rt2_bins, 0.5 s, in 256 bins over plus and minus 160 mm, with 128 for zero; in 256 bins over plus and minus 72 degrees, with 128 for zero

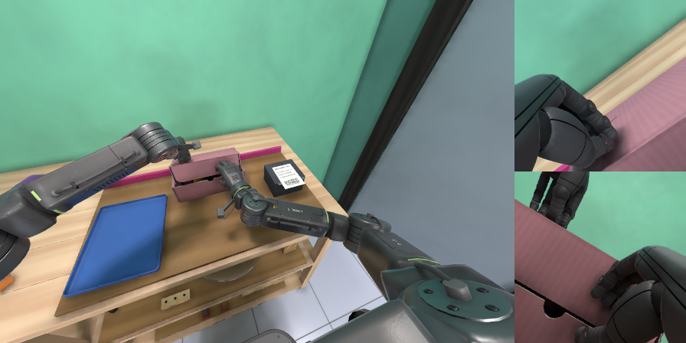R 593 -55 107, 76 26 -59, 61 0 79, 30, tips 13 18 105, 18 61 105, 3 61 105, -10 61 102, -23 63 92. L 647 37 163, 21 -13 -97, -98 1 -21, 0, tips 12 -39 102, 19 -44 106, 4 -42 105, -10 -42 102, -23 -48 92. Base. Camera 132 -28 525, 70 -25 -67, -33 -94 0

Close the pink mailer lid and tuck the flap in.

0 121 125 122 128 126 128 159 128 128 128 128 128 128 128 128 128 128 128 128 128 128 128 121 127 111 128 128 129 255 128 127 128 128 128 128 128 128 128 128 126 128 128 128 128 128 128 128
